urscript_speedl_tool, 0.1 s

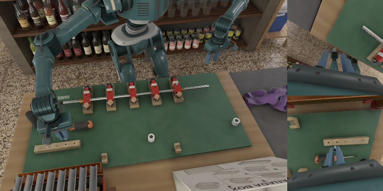R -313 742 378, 0 100 0, -95 0 -32, 8. L 348 727 800, 0 100 1, -90 0 -44, 38. Base. Camera 1655, 0 79 62, 100 0 0

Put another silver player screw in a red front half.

speedl(in_tool([-0.037, -0.199, -0.012, -0.02, 0.03, -1.82]), a=5) # right
rq_move(255) # right
speedl(in_tool([0.000, 0.000, 0.000, 0.00, 0.00, 0.00]), a=5) # left
rq_move(166) # left
set_base([0.000, 0.000, 0.00])
